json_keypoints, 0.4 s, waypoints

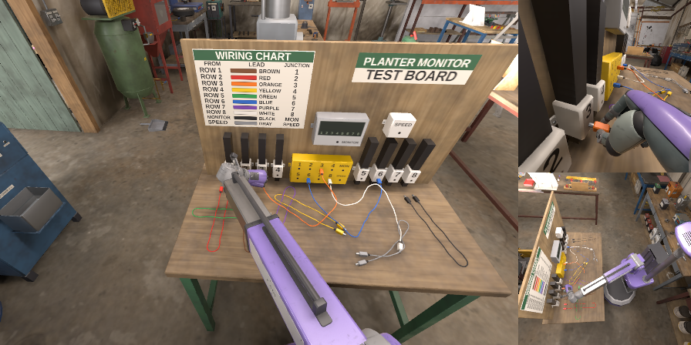R 814 -5 934, 54 -23 -81, -25 -96 10, 0, tips 14 40 120, 16 64 122, 7 33 70, -8 28 63, -17 31 56. Base. Camera 38 156 1692, 73 -14 -67, -19 -98 0
{"arm": {"points": [748.4, 22.2, 1030.9, 816.2, 4.7, 932.9, 811.2, -14.6, 934.9], "thumb": [14.2, 39.7, 120.5], "index": [15.8, 63.6, 122.4], "middle": [7.0, 32.7, 70.1], "ring": [-8.2, 28.3, 63.4], "little": [-17.4, 31.1, 56.1]}, "base": [0.0, 0.0, 0.000]}

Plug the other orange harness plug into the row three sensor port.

{"arm": {"points": [753.5, 29.8, 1032.0, 819.6, 7.1, 934.0, 812.8, -12.5, 936.1], "thumb": [20.1, 69.7, 103.5], "index": [22.4, 28.4, 107.4], "middle": [6.8, 32.3, 69.5], "ring": [-8.1, 28.3, 63.0], "little": [-16.6, 31.1, 57.0]}, "base": [0.1, 0.3, 0.000]}
